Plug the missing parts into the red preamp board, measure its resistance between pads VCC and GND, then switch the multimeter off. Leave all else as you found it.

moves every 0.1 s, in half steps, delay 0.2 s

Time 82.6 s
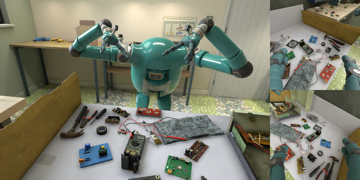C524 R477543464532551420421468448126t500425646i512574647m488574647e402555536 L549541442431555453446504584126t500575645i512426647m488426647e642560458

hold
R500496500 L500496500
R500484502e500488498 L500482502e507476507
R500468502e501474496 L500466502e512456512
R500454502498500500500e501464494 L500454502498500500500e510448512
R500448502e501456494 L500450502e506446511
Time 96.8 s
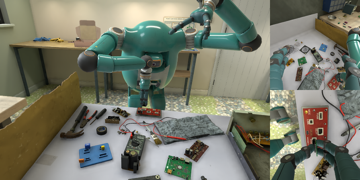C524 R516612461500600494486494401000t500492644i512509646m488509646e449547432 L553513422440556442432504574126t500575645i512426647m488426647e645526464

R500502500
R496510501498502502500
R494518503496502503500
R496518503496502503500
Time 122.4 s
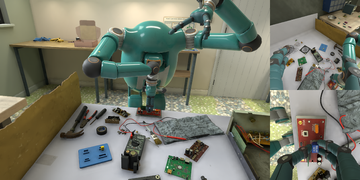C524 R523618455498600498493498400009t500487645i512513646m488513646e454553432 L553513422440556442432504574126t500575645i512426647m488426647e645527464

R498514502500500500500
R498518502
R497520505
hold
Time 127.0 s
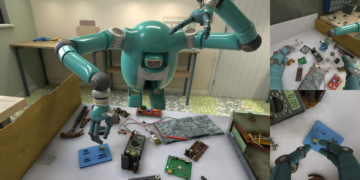C524 R469613384498599487445489418019t500481646i512517647m488518646e420536446 L553513422440556442432504574126t500575645i512426647m488426647e645527464

hold
R500508502500488502500
R499514504500476500500t500501500i500499500
R499518504500474500500t500504499i500496499m500498500
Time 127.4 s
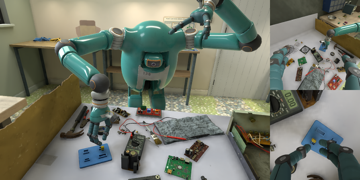C524 R468613384498599487445488417019t500481646i512517647m488517646e421537446 L553513423440555442432504574126t500575645i512426647m488426647e645527464

R499520504500480500500t500502500i500498500
R498524502500488500500t500503499i500497499
R500524498t500499500i500501500
R500520498t500499500i500501500
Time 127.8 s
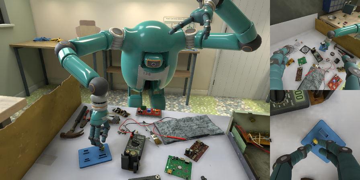C524 R468617385500599487460488409014t500484645i512515647m488516646e420538446 L553513422440556442432504574126t500575645i512426647m488426647e645527464

R500516498
hold
hold
R500500500
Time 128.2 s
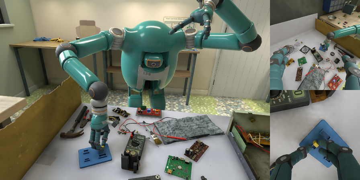C524 R468621384500599487461488409015t500483645i512515646m488516646e421541446 L553513422440556442432504574126t500575645i512426647m488426647e645527464

Rt500504500i500495500m500496500
hold
Rt500504500m500496500
Rt500504500i500495500m500495500
Rt500504500i500495500
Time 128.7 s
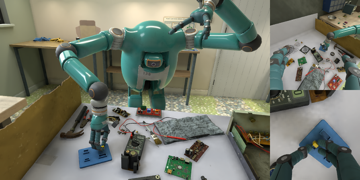C524 R468621384500599487461488409010t500486645i512513647m488513646e421541446 L553513422440556442432504574126t500575645i512426647m488426647e645527464

Rt500504500i500500499m500495500
Rt500499500i500501499m500495500
Rm500495500
Rt500503499i500495499m500499499
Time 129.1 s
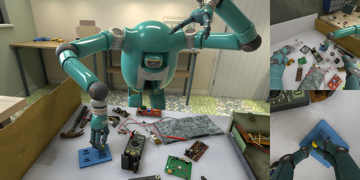C524 R468621384500599487461488409004t500489646i512511647m488509646e421541446 L553513422440556442432504574126t500575645i512426647m488426647e645527464

Rt500508497i500492498m500498498
hold
hold
R500490500
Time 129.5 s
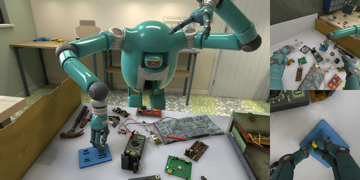C524 R468621384500599487461488409001t500489645i512510646m488505646e421541446 L553513422440556442432504574126t500575645i512426647m488426647e645527464

R500478502t500512494i500488495m500495497
R500466500t500520489i500481491m500488494
R502458502t500524486i500476488m500485492
R515454516498502500500t500522487i500475487
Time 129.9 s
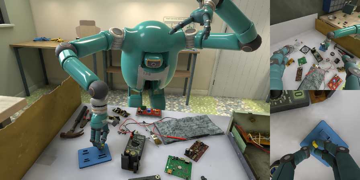C524 R468619384500599486461488409000t500492644i512511647m488503644e420540446 L553513422440556442432504574126t500575645i512426647m488426647e645527464

R528456534496506501500
R549464558494508499500t500520488i500474487
R565470580494508499500
R572478589496508499500
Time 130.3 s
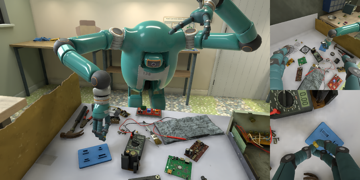C524 R471610388500599485459486410000t500494643i512511647m488499642e418535447 L553513422440556442433504574126t500575645i512426647m488426647e645527464

R575484591495510497500
R575490591497510496500
R575494591499510496500e528510477
R575498591503510495500e538516471
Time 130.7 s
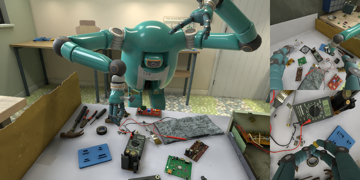C524 R486605406500598480453483413000t500494643i512511647m488499642e418534447 L553513422440556442433504574126t500575645i512426647m488426647e645527464

R575500591505510495500i500473486e549522465
R575502592508510497500
R575504591508510499500
R575506591510510500500
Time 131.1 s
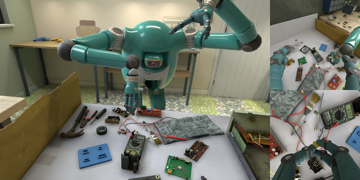C524 R502604426502598481447485417000t500494643i512511647m488499642e426538441 L553513422440556442433504574126t500575645i512426647m488426647e645527464

R575512591512508500500
R574518587513508502500
R572524585513510504500
R557532569509510507500t500519489i500473485
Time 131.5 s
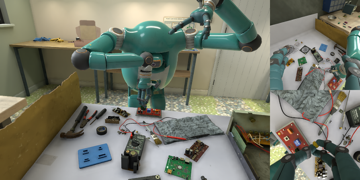C524 R517606446501599488441490420000t500494643i512510647m488499642e445546433 L553513422440556442432504574126t500575645i512426647m488426647e645527464

R539536548507506505500
R520524523
hold
R500500500500500500500
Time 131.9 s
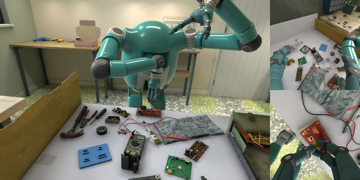C524 R530612461496600494437493423000t500494643i512510647m488499642e464556432 L554513422440556442432504574126t500575645i512426647m488426647e645527464

hold
R500500500500502500500
R500504502492508499500
R501510504483516497500
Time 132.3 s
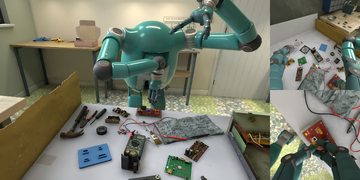C524 R530613462496600495436494423000t500494643i512510647m488499642e466557432 L553513422440556442432504574126t500575645i512426647m488426647e645527464

R503512504481518495500t500519490i500472484m500489494
R501514504483516497500e520496499
R500514502489510498500e517484495
R500512500e509484494
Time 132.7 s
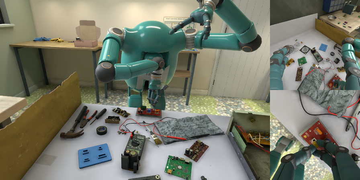C524 R531615462497599485428487432000t500494644i512510647m488499642e468559432 L553513422440556442432504574126t500575645i512426647m488426647e645527464

R500508500
hold
hold
hold
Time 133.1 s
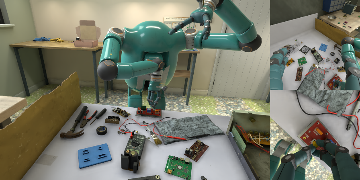C524 R531617462497598481426486434000t500494644i512510647m488499642e470556431 L553513422440556442433504574126t500575645i512426647m488426647e645527464

R500502498
R500506498498500500500
R500508500
R500508502
R500508500i500471483
R500508500
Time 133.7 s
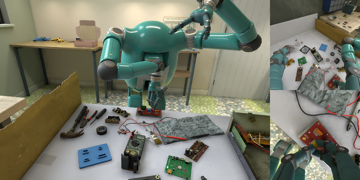C524 R531618462497598481426485434000t500494644i512510647m488499642e470557432 L553513422440556442432504574126t500575645i512426647m488426647e645527464

R498508500
R498512500
R500516500
R500518500
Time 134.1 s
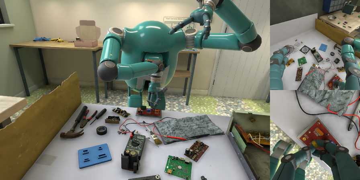C524 R531619462497598480426485434000t500494644i512510647m488499642e470558432 L553513423440555442432504574126t500575645i512426647m488426647e645527464

Rt500523486i500477489m500489494
hold
hold
Rt500521487i500475488
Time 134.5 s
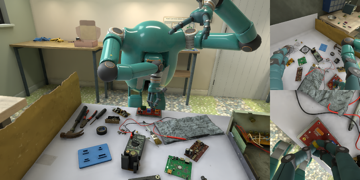C524 R531620462498598480426485434000t500494643i512510647m488499642e470558432 L553513423440556442432504574126t500575645i512426647m488426647e645527464

hold
R498504500
R500498502t500516491i500480491m500491495
Rt500506498i500493498m500497499
Rt500499500i500501500m500501500
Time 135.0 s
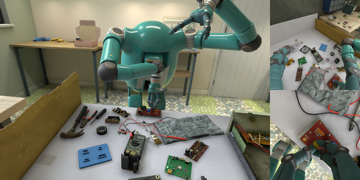C524 R531620462497598480426485434000t500495643i512511647m488499643e471558432 L553513423440556442432504574126t500575645i512426647m488426647e645527464

Rt500498500i500502500m500502500
Rt500497499i500502499m500503499
R500500500i500502499m500503500
Ri500502499
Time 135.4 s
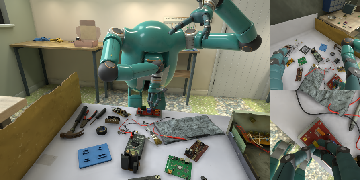C524 R531620462497598480426485434000t500493643i512514648m488501643e471558432 L553513422440555442432504574126t500575645i512426647m488426647e645527464

Ri500502500
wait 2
R500488502
R501476504
R500462500
R500452498t500498501i500498500m500505501
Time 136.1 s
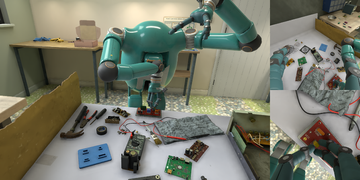C524 R531619463497598481426485434001t500491643i512517647m488503643e471558432 L553513422440556442432504574126t500575645i512426647m488426647e645527464

R501444496t500496502m500508503e511440484
R502446498t500495502m500508503e513432483
R500466500t500496502m500506503
Rt500497501m500504501
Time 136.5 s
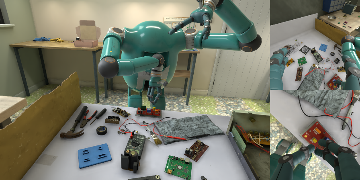C524 R531609463498598481426485434004t500490643i512516647m488507644e472550430 L553513422440556442432504574126t500575645i512426647m488426647e645527464

hold
R500500498
hold
B500502497
